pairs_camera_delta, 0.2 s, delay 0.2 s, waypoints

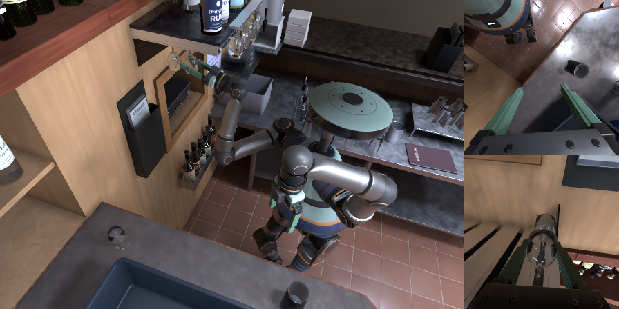R -172 -356 1165, -86 -51 6, -42 64 -65, 52. L 136 171 845, -4 70 72, 43 66 -62, 80. Camera 1020, 4 -70 -72

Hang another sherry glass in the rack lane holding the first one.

R: position x=+0 y=+3 z=+3 rotation rx=+0.4 ry=-0.6 rz=+0.5 grip=-4 | L: position x=+0 y=+0 z=+0
